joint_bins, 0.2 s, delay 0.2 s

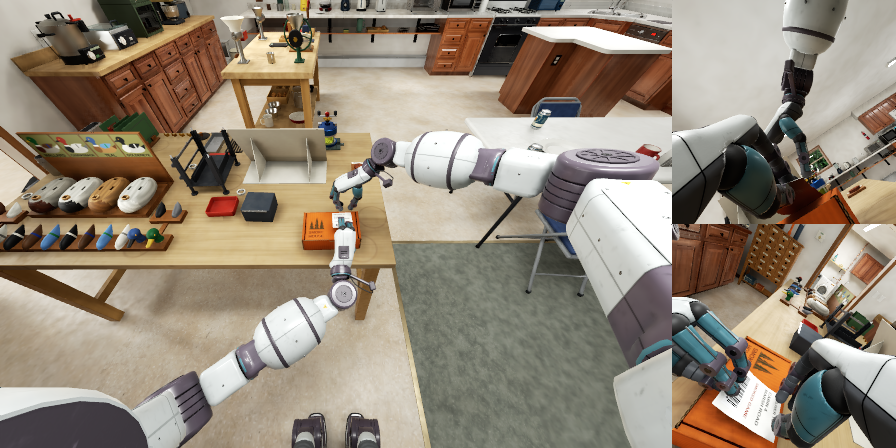R joints 87 33 -98 78 116 -46 -58, 722 -37 925, 1 4 -100, 6 100 4, 16, tips 21 40 153, 30 76 155, 6 76 155. L joints 20 19 -55 100 -87 -57 98, 632 -33 908, 92 2 -40, -40 0 -92, 0, tips 22 -47 153, 30 -64 154, 6 -64 154. Torso joints 558. Base. Head 0 50. Camera 119 0 1534, 64 0 -77, 0 -100 0

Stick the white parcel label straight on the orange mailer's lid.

127 126 124 125 131 131 125 34 128 128 128 128 128 128 128 128 128 128 128 128 128 128 128 128 0 128 128 128 128 128 128 128 128 128 128 128 128 128 128 128
